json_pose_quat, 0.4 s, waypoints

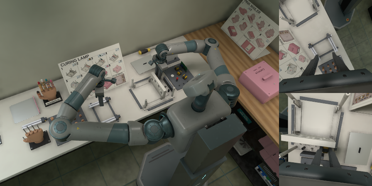R 537 -98 71, 0 0 -100, 100 -1 0, 25. L 459 360 188, 0 0 -100, -94 35 0, 60. Base. Camera -354 589 1464, 49 -30 -82, -47 -88 4
{"right": {"position": [0.537, -0.098, 0.071], "rotation": [0.000, 0.710, 0.704, -0.002], "gripper": 0.025}, "left": {"position": [0.459, 0.360, 0.188], "rotation": [0.000, -0.569, 0.823, 0.000], "gripper": 0.060}, "base": [0.000, 0.000, 0.000]}

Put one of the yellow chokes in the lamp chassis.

{"right": {"position": [0.540, -0.096, 0.055], "rotation": [0.001, 0.710, 0.704, 0.000], "gripper": 0.000}, "left": {"position": [0.459, 0.360, 0.187], "rotation": [0.000, -0.569, 0.822, -0.001]}}
